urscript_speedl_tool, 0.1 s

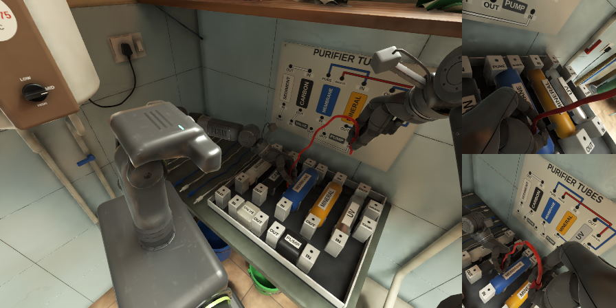R 271 269 361, -24 97 8, 32 0 95, 6, tips 15 34 124, 23 53 126, 6 55 125, -10 43 56, -22 41 51. L 213 547 495, 27 47 -84, -85 -30 -44, 0, tips 16 -40 122, 17 -54 123, 7 -43 73, -10 -41 65, -21 -39 58. Base. Camera 1569, 0 65 76, 100 0 0

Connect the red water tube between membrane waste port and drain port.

speedl(in_tool([0.000, 0.000, 0.000, 0.00, 0.00, 0.00]), a=5) # right
rq_move(255) # right
set_thumb([0.000, 0.000, 0.000]) # right
set_index([0.000, 0.000, 0.000]) # right
set_middle([0.000, 0.000, 0.000]) # right
set_ring([0.000, 0.000, 0.000]) # right
set_little([0.000, 0.000, 0.000]) # right
speedl(in_tool([0.000, 0.000, 0.000, 0.00, 0.00, 0.00]), a=5) # left
rq_move(255) # left
set_thumb([-0.004, -0.010, 0.000]) # left
set_index([-0.001, 0.014, -0.002]) # left
set_middle([0.000, -0.001, -0.011]) # left
set_ring([0.000, 0.000, -0.011]) # left
set_little([0.000, 0.000, 0.000]) # left
set_base([0.000, 0.000, 0.00])
